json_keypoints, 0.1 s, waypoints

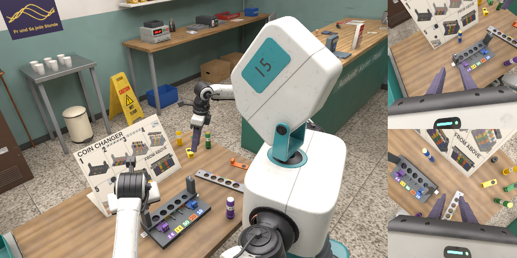R 488 -203 198, 15 11 -98, 31 -95 -6, 42. L 450 213 242, 42 -35 -84, -65 -76 0, 44. Base. Camera -29 600 878, 46 -71 -53, -86 -51 -6
{"right": {"points": [469.9, -216.9, 315.7, 478.1, -174.0, 199.8, 497.4, -232.6, 195.9]}, "left": {"points": [399.5, 255.1, 342.5, 429.1, 188.5, 241.9, 470.3, 237.1, 242.1]}, "base": [0.0, 0.0, 0.000]}

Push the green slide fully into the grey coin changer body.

{"right": {"points": [486.4, -237.4, 314.3, 500.8, -195.4, 198.6, 514.2, -255.5, 194.9]}, "left": {"points": [399.6, 255.0, 342.4, 429.2, 188.6, 241.8, 470.4, 237.1, 242.0]}}
